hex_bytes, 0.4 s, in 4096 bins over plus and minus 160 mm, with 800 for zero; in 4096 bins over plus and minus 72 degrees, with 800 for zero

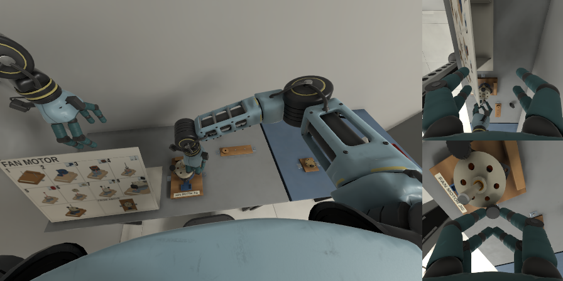R -52 545 225, 8 100 -2, 29 0 96, 19, tips 18 -17 130, 19 18 131, -19 6 128, -19 -6 128. L -358 340 250, 0 100 0, -11 0 99, 77, tips 18 47 131, 19 -47 131, -19 -47 131, -19 46 131. Base. Head -8 57. Camera 1455, 0 84 54, 100 0 0

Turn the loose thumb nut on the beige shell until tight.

8057CF80581B7FA97CF578008008008008008008008008008008008008008008008008008004F9800800800800800800800800800800800800800800800800800
